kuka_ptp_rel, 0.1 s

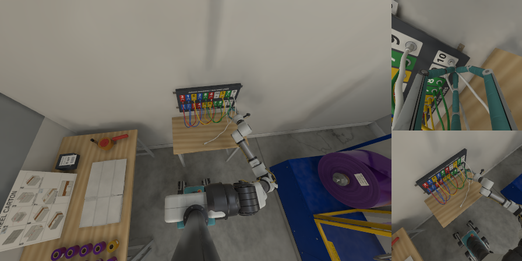R joints 7 43 -17 106 11 -36 -145, 704 -383 171, 91 5 -40, -40 -2 -91, 4, tips 0 -12 201, 7 0 196, -7 0 196. Torso joints 432. Base. Camera 41 -16 1136, 45 -3 -89, -9 -100 -1

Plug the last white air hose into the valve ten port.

PTP_REL {A1 -1.10, A2 -3.41, A3 2.15, A4 -2.25, A5 -3.10, A6 5.56, A7 -1.18}
GRIP(9.2)
